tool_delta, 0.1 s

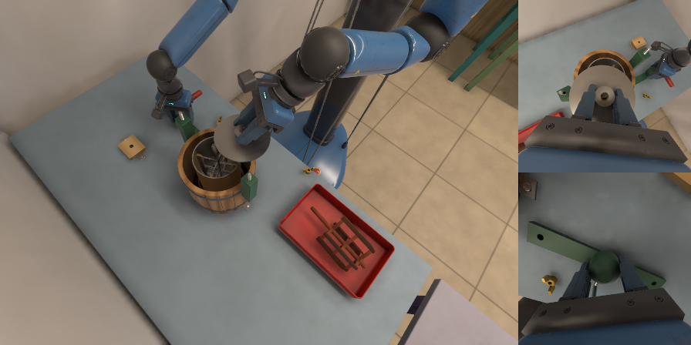R -226 706 517, 0 100 0, -99 0 13, 51. L -13 453 305, -57 81 -10, -16 1 99, 33. Base. Camera 739, 4 91 42, 100 -5 0

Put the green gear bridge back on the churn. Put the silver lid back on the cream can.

R500500500500500500490 L541503524500500500468 B500500500
